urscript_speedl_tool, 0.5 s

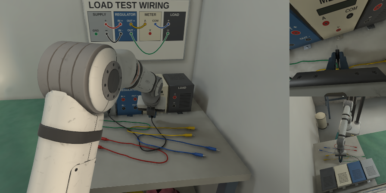R 36 435 686, 6 86 50, 99 0 -12, 10. Base. Camera 480, 0 45 89, 100 -1 0

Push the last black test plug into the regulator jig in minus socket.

speedl(in_tool([-0.007, -0.204, -0.011, 0.18, 0.00, -0.34]), a=5)
rq_move(254)
set_base([0.000, 0.000, 0.000])
